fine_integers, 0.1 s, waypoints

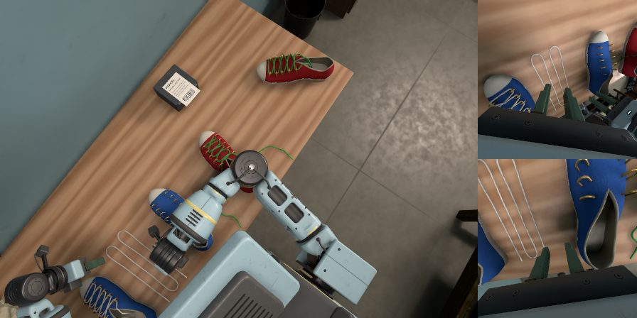R 436 13 99, 0 10 -100, -1 -100 -10, 30. L 607 168 156, -22 -38 -90, -45 -78 44, 26. Base. Camera 350 -181 1175, 10 -16 -98, -80 -60 1
43616,1273,9917,-30454,80,-27,2992,60735,16816,15639,26043,-6990,-1617,2572,0,0,0

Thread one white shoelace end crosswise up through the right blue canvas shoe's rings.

41127,5649,6609,-30735,-125,-26,2992,60786,16833,15652,26015,-7104,-1644,2572,-13,6,-1
